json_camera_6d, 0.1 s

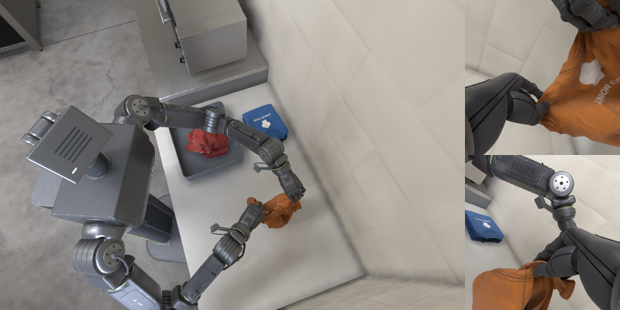R 81 192 920, 33 -1 94, 50 -85 -18, 2, tips 10 33 106, 18 46 107, 5 48 106, -10 47 102, -23 40 92. L 221 147 934, 44 49 75, -27 -72 64, 0, tips 18 -47 98, 18 -57 106, 3 -40 102, -11 -44 102, -23 -46 92. Base. Camera 1208, -5 -40 -92
{"right": {"position": [0.081, 0.192, 0.920], "rotation": [-0.803, -0.528, 0.275, 0.497, -0.849, -0.177], "gripper": 0.002, "thumb": [0.010, 0.033, 0.106], "index": [0.018, 0.046, 0.107], "middle": [0.005, 0.048, 0.106], "ring": [-0.010, 0.047, 0.102], "little": [-0.023, 0.040, 0.092]}, "left": {"position": [0.221, 0.147, 0.934], "rotation": [-0.857, 0.482, 0.183, -0.271, -0.723, 0.635], "gripper": 0.000, "thumb": [0.018, -0.047, 0.098], "index": [0.018, -0.057, 0.106], "middle": [0.003, -0.040, 0.102], "ring": [-0.011, -0.044, 0.102], "little": [-0.023, -0.046, 0.092]}, "base": [0.000, 0.000, 0.000]}

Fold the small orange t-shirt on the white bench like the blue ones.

{"right": {"position": [0.079, 0.194, 0.934], "rotation": [-0.814, -0.513, 0.273, 0.499, -0.858, -0.126], "gripper": 0.000, "thumb": [0.022, 0.085, 0.067], "index": [0.014, 0.013, 0.088], "middle": [0.004, 0.032, 0.097], "ring": [-0.010, 0.042, 0.099], "little": [-0.023, 0.040, 0.091]}, "left": {"position": [0.221, 0.148, 0.948], "rotation": [-0.860, 0.483, 0.165, -0.284, -0.721, 0.633], "gripper": 0.000, "thumb": [0.020, -0.074, 0.074], "index": [0.016, -0.024, 0.091], "middle": [0.004, -0.035, 0.099], "ring": [-0.011, -0.044, 0.102], "little": [-0.023, -0.046, 0.092]}, "base": [0.000, 0.000, 0.000]}
